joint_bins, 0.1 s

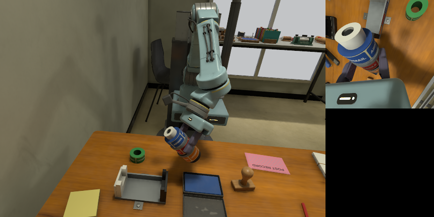R joints 5 34 8 90 -64 47 -88, 690 -80 119, 43 -43 -79, -87 -44 -23, 49. Torso joints 261. Camera 1126 -105 465, -87 -5 -49, -9 100 5

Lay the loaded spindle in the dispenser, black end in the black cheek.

138 133 137 117 143 135 112 141 128
